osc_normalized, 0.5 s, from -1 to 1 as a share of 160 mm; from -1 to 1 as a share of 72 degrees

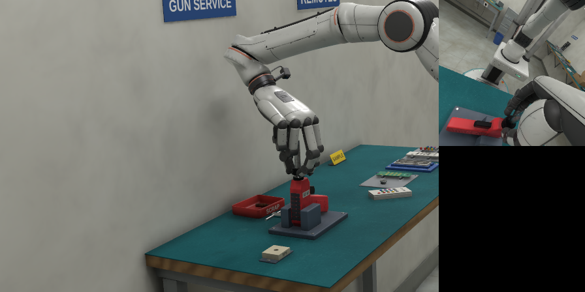R 583 -3 933, 0 0 -100, -98 22 0, 24, tips 20 43 176, 34 89 177, 8 88 177, -14 61 80, -31 59 72. Base. Camera -253 1314 1305, 62 -76 -20, -78 -62 -7

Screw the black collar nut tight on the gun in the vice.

[-0.002, 0.009, 0.001, 0.005, 0.005, 0.764, 0.50, 0.007, -0.029, 0.000, 0.000, 0.023, -0.001, 0.006, 0.039, 0.001, 0.005, -0.020, 0.053, 0.002, -0.020, 0.046, 0.000, 0.000, 0.000]
